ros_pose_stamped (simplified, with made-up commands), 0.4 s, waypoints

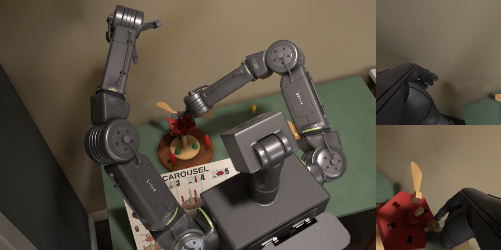R 542 -55 223, 0 0 -100, 96 -27 0, 11, tips 13 22 105, 13 56 105, 6 36 62, -8 34 56, -18 33 49. L 581 102 587, 0 0 -100, -100 0 0, 81, tips 13 10 103, 18 -89 104, 3 -90 105, -11 -90 102, -24 -88 86. Base. Camera -310 340 1439, 54 -24 -80, -48 -87 -6
right_pose: {position: {x: 0.5415, y: -0.0547, z: 0.2228}, orientation: {x: 0.796, y: 0.605, z: -0.001, w: 0.002}}
right_gripper: {position: 0.0111}
right_thumb: {thumb_x: 0.0130, thumb_y: 0.0224, thumb_z: 0.1046}
right_index: {index_x: 0.0127, index_y: 0.0558, index_z: 0.1051}
right_middle: {middle_x: 0.0056, middle_y: 0.0364, middle_z: 0.0621}
right_ring: {ring_x: -0.0082, ring_y: 0.0335, ring_z: 0.0557}
right_little: {little_x: -0.0182, little_y: 0.0334, little_z: 0.0493}
left_pose: {position: {x: 0.5813, y: 0.1018, z: 0.5872}, orientation: {x: 0.707, y: -0.707, z: -0.001, w: 0.000}}
left_gripper: {position: 0.0806}
left_thumb: {thumb_x: 0.0127, thumb_y: 0.0104, thumb_z: 0.1033}
left_index: {index_x: 0.0177, index_y: -0.0891, index_z: 0.1042}
left_middle: {middle_x: 0.0033, middle_y: -0.0896, middle_z: 0.1052}
left_ring: {ring_x: -0.0105, ring_y: -0.0901, ring_z: 0.1021}
left_little: {little_x: -0.0237, little_y: -0.0879, little_z: 0.0857}
base: {forward: 0.0000, left: 0.0000, turn_left: 0.000}

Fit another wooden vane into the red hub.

right_pose: {position: {x: 0.5417, y: -0.0533, z: 0.2230}, orientation: {x: 0.799, y: 0.601, z: 0.001, w: -0.002}}
right_gripper: {position: 0.0052}
right_thumb: {thumb_x: 0.0130, thumb_y: 0.0274, thumb_z: 0.1046}
right_index: {index_x: 0.0127, index_y: 0.0518, index_z: 0.1050}
right_middle: {middle_x: 0.0052, middle_y: 0.0366, middle_z: 0.0618}
right_ring: {ring_x: -0.0082, ring_y: 0.0335, ring_z: 0.0558}
right_little: {little_x: -0.0174, little_y: 0.0327, little_z: 0.0497}
left_pose: {position: {x: 0.5813, y: 0.1017, z: 0.5871}, orientation: {x: 0.707, y: -0.707, z: -0.001, w: 0.000}}
